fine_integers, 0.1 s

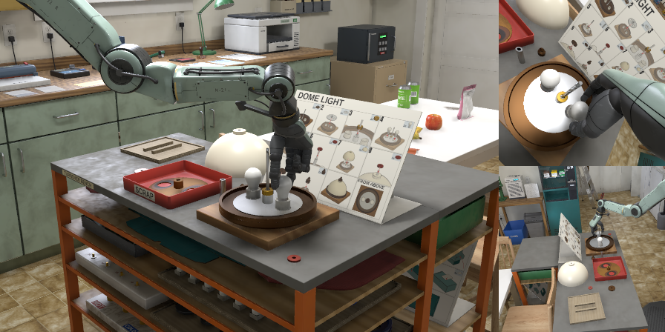R 676 -202 116, -20 -17 -96, 75 61 -26, 37, tips 20 18 149, 20 94 150, 8 53 89, -13 48 80. Base. Camera 147 -1456 606, 32 90 -31, 94 -33 -1
67582,-20155,11571,-12881,-27211,3670,3682,1962,1751,14869,1996,9428,14998,773,5258,8936,-1316,4835,7964,0,0,0

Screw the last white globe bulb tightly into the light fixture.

67524,-20074,11556,-9018,-28976,3775,3298,1962,2151,14869,1996,9028,14998,749,5275,8862,-1316,4835,7864,3,1,-4
